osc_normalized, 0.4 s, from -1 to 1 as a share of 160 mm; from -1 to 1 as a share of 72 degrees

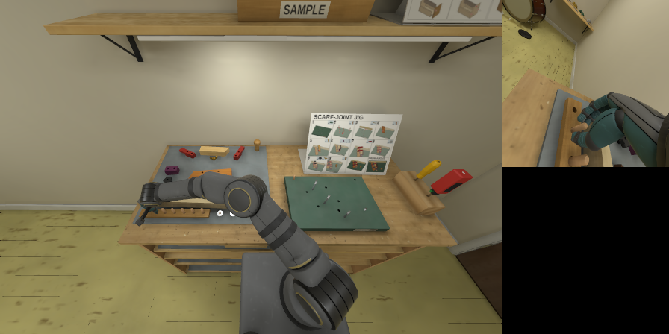R 338 559 910, 0 0 -100, 50 87 0, 18, tips 13 24 104, 20 55 105, 5 54 105. Base. Head 0 49. Camera 18 160 1542, 66 0 -75, 0 -100 0

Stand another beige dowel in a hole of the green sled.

[0.000, 0.000, 0.000, 0.000, 0.000, 0.000, 0.87, 0.001, 0.043, 0.000, 0.000, -0.048, -0.003, 0.000, -0.046, 0.000, 0.000, 0.000, 0.000, 0.000, 0.000]
